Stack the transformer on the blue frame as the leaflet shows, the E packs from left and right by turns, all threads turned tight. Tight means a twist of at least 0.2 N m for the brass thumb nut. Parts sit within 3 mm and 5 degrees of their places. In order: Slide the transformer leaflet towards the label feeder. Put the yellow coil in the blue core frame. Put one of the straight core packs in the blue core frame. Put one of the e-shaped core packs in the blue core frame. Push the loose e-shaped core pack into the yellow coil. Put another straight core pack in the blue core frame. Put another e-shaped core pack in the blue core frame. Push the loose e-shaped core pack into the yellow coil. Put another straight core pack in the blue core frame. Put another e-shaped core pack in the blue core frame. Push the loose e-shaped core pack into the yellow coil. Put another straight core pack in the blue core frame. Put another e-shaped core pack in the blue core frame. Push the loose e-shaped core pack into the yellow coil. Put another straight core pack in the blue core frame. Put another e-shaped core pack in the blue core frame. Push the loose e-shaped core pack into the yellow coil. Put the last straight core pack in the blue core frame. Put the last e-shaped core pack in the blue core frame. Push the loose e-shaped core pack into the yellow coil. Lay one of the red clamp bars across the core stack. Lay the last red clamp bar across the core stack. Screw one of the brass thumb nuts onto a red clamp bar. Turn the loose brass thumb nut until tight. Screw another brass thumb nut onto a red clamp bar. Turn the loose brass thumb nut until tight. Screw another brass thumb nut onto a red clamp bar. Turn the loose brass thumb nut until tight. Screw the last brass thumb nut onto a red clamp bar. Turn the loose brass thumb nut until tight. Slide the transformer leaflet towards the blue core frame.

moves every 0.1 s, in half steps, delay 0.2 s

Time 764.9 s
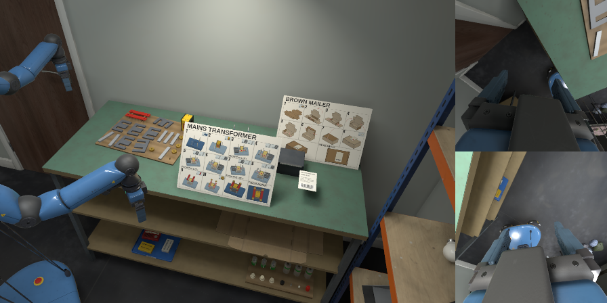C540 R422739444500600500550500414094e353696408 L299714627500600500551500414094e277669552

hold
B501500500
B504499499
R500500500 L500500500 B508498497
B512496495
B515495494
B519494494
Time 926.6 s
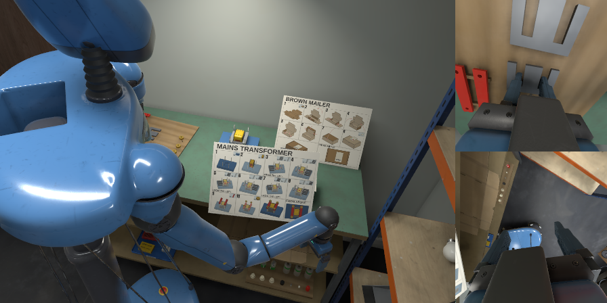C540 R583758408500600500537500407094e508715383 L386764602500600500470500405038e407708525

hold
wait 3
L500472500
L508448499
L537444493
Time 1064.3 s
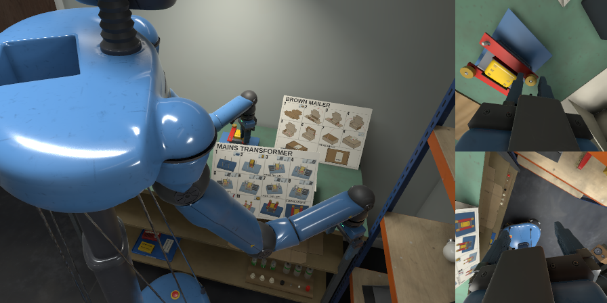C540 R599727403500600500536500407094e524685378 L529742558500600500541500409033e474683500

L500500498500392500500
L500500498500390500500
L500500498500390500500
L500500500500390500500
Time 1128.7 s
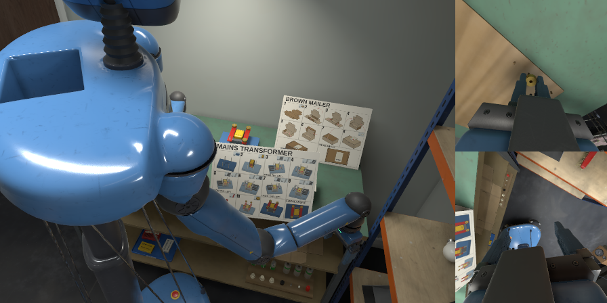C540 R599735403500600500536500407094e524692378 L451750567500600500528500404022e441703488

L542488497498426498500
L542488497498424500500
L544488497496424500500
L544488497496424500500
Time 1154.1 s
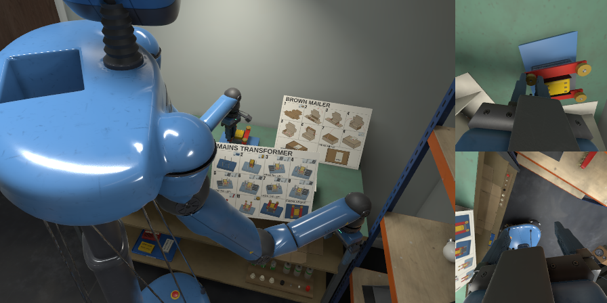C540 R599735403500600500536500407094e524692378 L512742563500600500569500572022e465695499

L500500500500608500500
L500500500500610500500
L500500500500610500500
L500498500500610500500
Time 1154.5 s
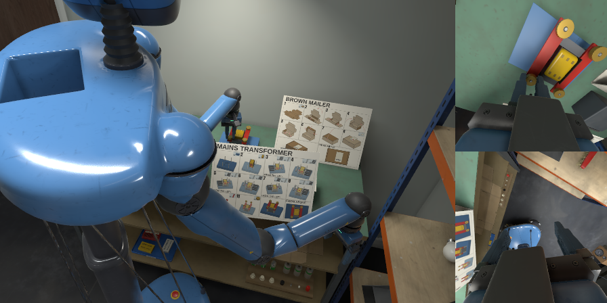C540 R599735403500600500536500407094e524692378 L511742563500600500600500507022e465695499

L500498500500610500500
L500498500500608500500
L500498500500608500500
L500498500500610500500
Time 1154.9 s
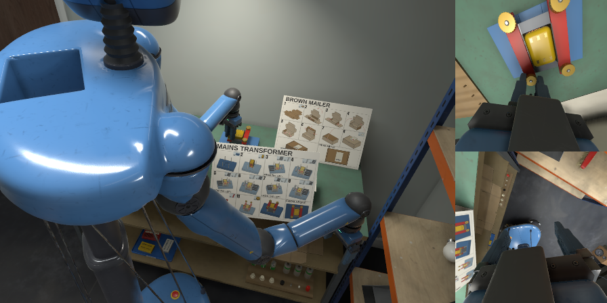C540 R599735403500600500536500407094e524692378 L511742563500600500572500431022e465695499

L500498500500610500500
L500498500500610500500
L500498500500610500500
L500498500500610500500
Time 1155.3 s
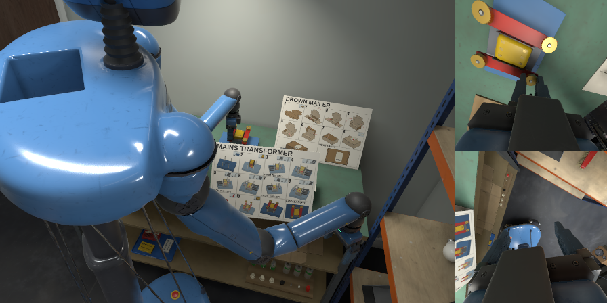C540 R599735403500600500536500407094e524692378 L511742563500600500487500401022e465695499

L500498500500610500500
L500498500500610500500
L500498500500608500500
L500498500500608500511
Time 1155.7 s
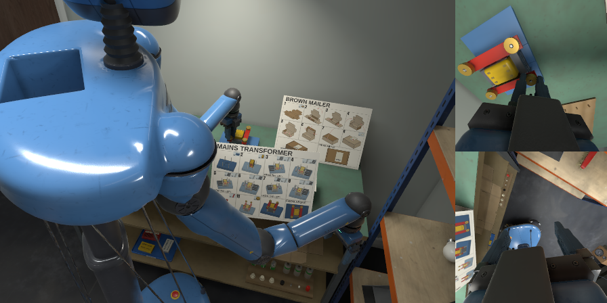C540 R599735403500600500536500407094e524692378 L511742563500600500418500443022e465695499

L500498500498610500500
L500498500498596500500
L500498500500518500500
L500500498500434500500
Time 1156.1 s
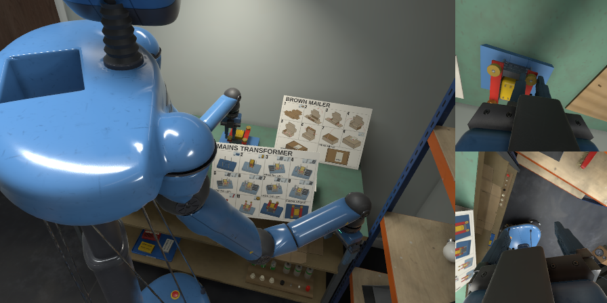C540 R599735403500600500536500407094e524692378 L511742563500600500401500513024e465695499

L500500498500396500500
L500500500500390500500
L500500500500390500500
L498500500500390500500
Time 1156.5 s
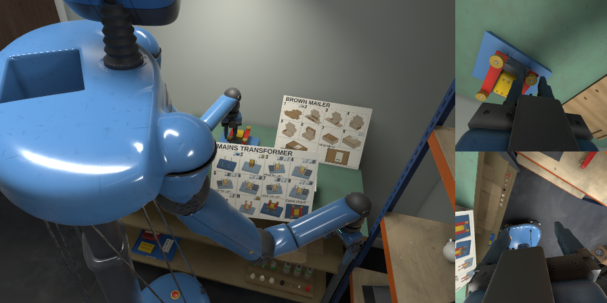C540 R599735403500600500536500407094e524692378 L512742563500600500401500486033e465695499

L498498500500390500500
L500498500500390500500
L500500500500392500500
L500500500500392500500
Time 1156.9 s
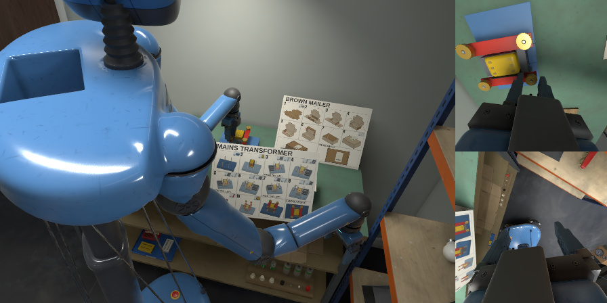C540 R599735403500600500536500407094e524692378 L511742563500600500453500411033e465695499

L500500498500390500500
L500500498500390500500
L500500500500392500500
L500498500500392500500
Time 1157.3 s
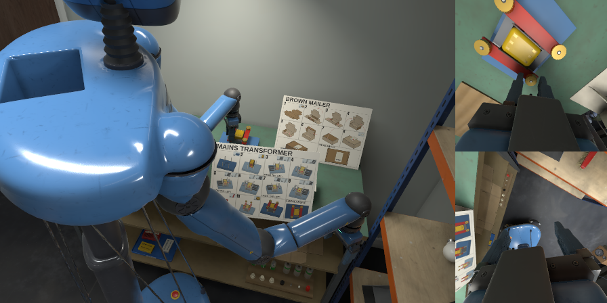C540 R599735403500600500536500407094e524692378 L512742563500600500524500403033e465695499

L500498500500390500500
L500500500500390500500
L498500500500392500500
L498498500500390500500
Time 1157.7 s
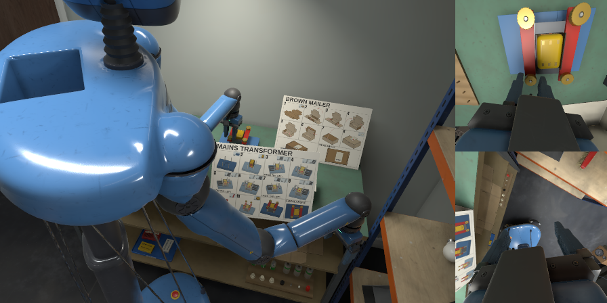C540 R599735403500600500536500407094e524692378 L512742563500600500592500462033e465695499

L500498500500390500500
L500500500500390500500
L500500500500390500500
L500500500500390500500
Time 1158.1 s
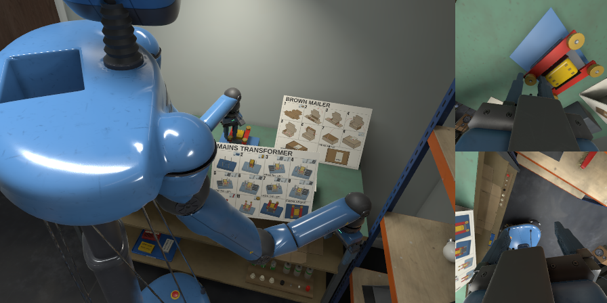C540 R599735403500600500536500407094e524692378 L512742563500600500594500533033e465695499

L500498500500390500500
L500498500500392500467
L500498500502392500500
L500500498502406500500
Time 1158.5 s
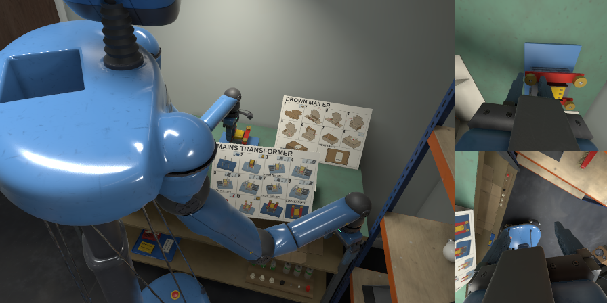C540 R599735403500600500536500407094e524692378 L512742563500600500538501592033e465694499

L500500498500482500500
L498500500500564500500
L498500500500600500500
L498500500500606500500
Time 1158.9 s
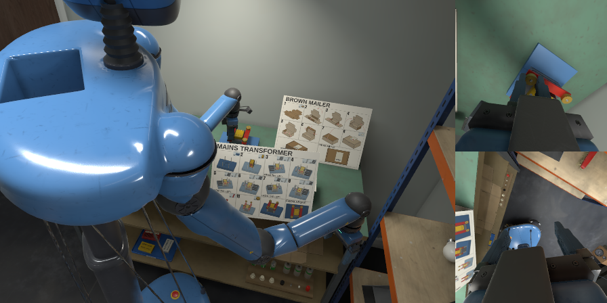C540 R599735403500600500536500407094e524692378 L512742563500600500494500600023e465695499

L500500500500608500500
L500500500500606500500
L500500500500606500500
L500500502500608500500
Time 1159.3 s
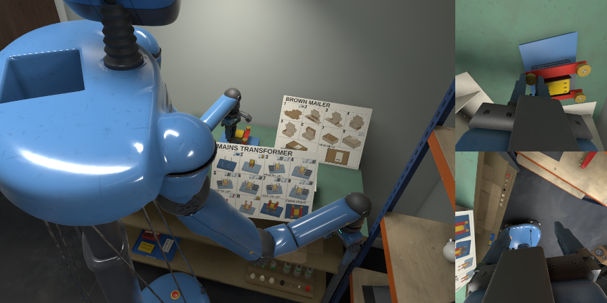C540 R599735402500600500536500407094e524692378 L512742563500600500560500580023e465695499

L500498502500608500500
L500498502500608500500
L500498502500606500500
L500498502500608500500
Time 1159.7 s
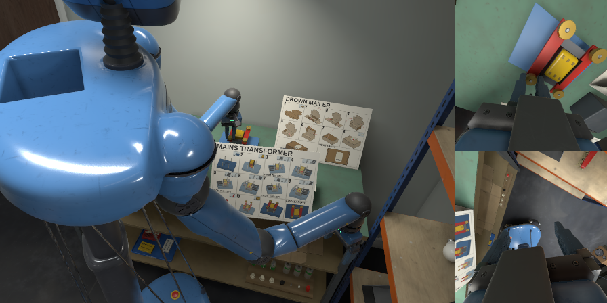C540 R599735402500600500536500407094e524692378 L512742563500600500599500511023e465695499

L500498502500608500500
L500498500500608500500
L500500498500606500500
L498500498500608500500
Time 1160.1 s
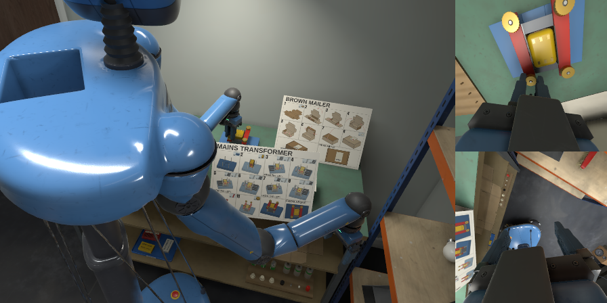C540 R599735403500600500536500407094e524692378 L512742563500600500569500428022e465695499

L498498500500608500500
L498498500500608500500
L500498500500610500500
L500498500500610500500
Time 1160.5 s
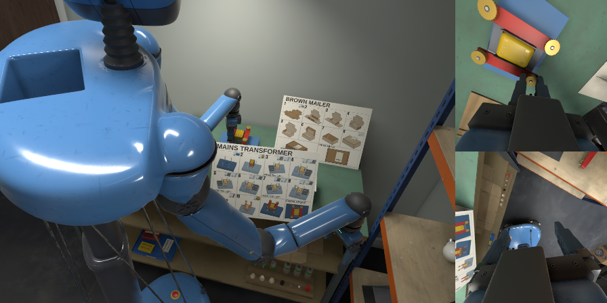C540 R599735403500600500536500407094e524692378 L512742563500600500495500400022e465695499

L500500500500608500500
L500500502500608500500
L500500500500610500500
L500500500500602500500
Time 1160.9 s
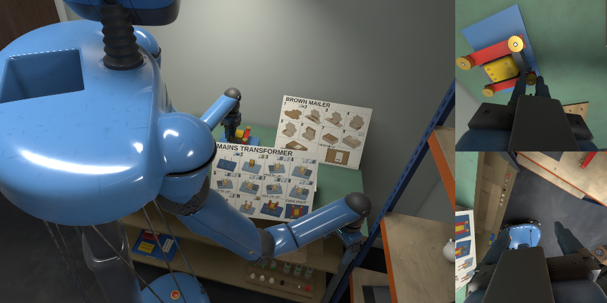C540 R599735403500600500536500407094e524692378 L511742563500600500424500435023e465695499

L500500500500564500500
hold
L500500500500504498500
hold
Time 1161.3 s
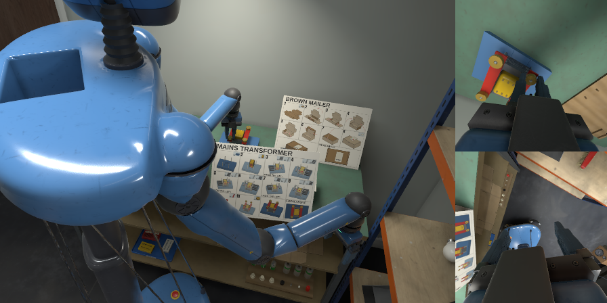C540 R599735403500600500536500407094e524692378 L511742563500600500401500488023e465695499

L500500500500500500500
L500500500500506500500
L500500500500538500500
L500500500500566500500
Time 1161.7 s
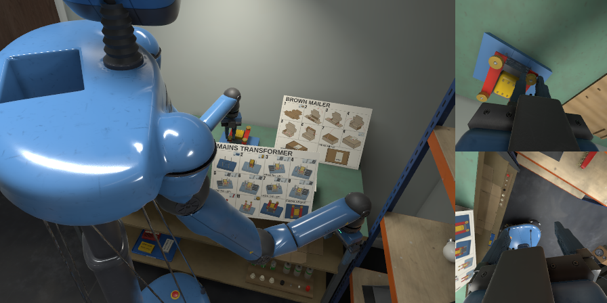C540 R599735403500600500536500407094e524692378 L511742563500600500401500490023e465695499

L500500500500548500500
L500500500500520500500
hold
hold
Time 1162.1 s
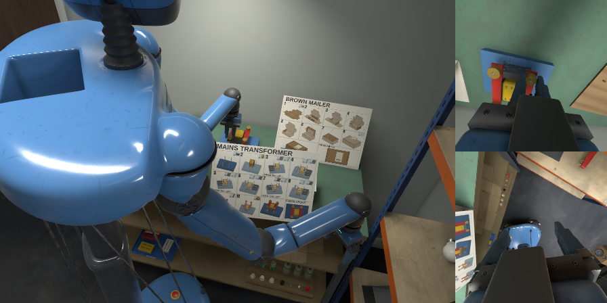C540 R599735403500600500536500407094e524692378 L511742563500600500402500522022e465695499

E498499
E482496
E453490
E419483
E392478
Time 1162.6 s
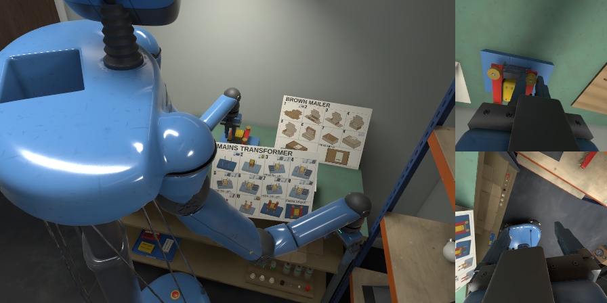C540 R599735403500600500536500407094e524692378 L511742563500600500403500523022e465695499

E381476
E390478
E415483
hold
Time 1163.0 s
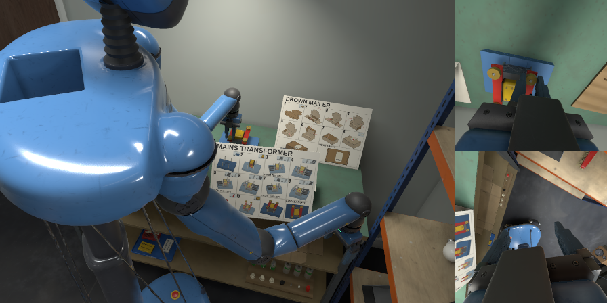C540 R599735403500600500536500407094e524692378 L511742563500600500403500523022e465695499

hold
hold
hold
hold
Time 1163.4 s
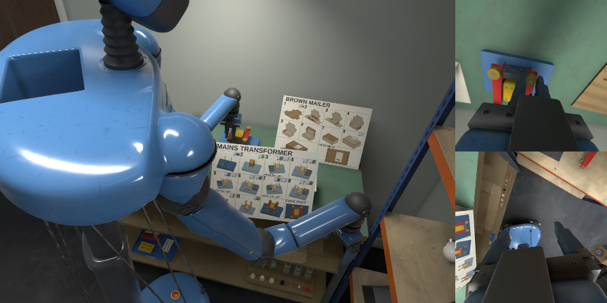C540 R599735403500600500536500407094e524692378 L511742563500600500403500523022e465695499

hold
hold
L500498500500500500510
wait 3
L499494499
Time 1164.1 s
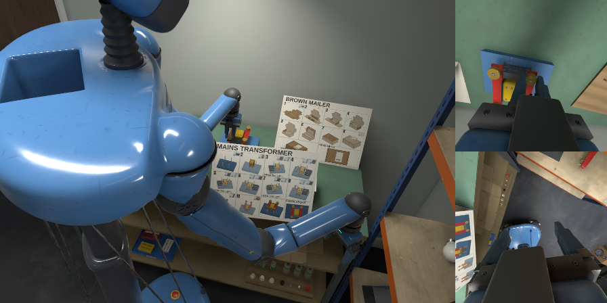C540 R599735403500600500536500407094e524692378 L511742563500600500403500523024e465695499

L499478499
L500464500
L500460500
L500468500
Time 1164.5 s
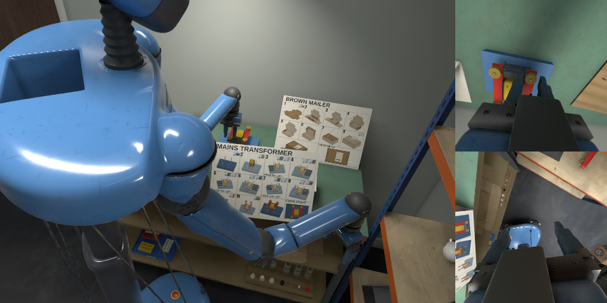C540 R599735403500600500536500407094e524692378 L511741563500600500403500523032e465695499

L500482500
hold
hold
hold
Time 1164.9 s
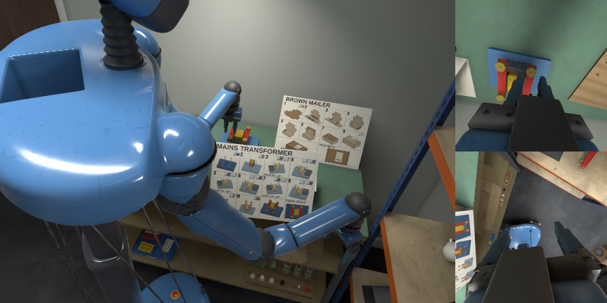C540 R599735403500600500536500407094e524692378 L512734563500600500403500523032e466694500

B498501500
B494504500
B490507500
B485511500
B481514500
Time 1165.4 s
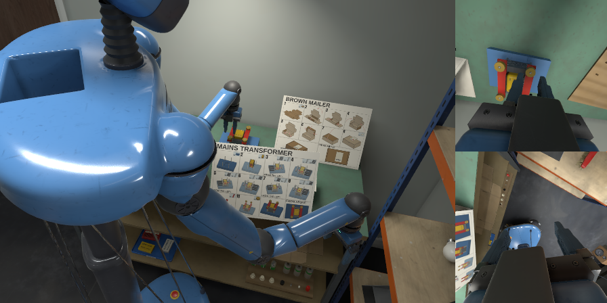C540 R598735403500600500536500407094e523692378 L511734563500600500403500523032e464694501

B476517501
B472519501
B469522500
B466525500
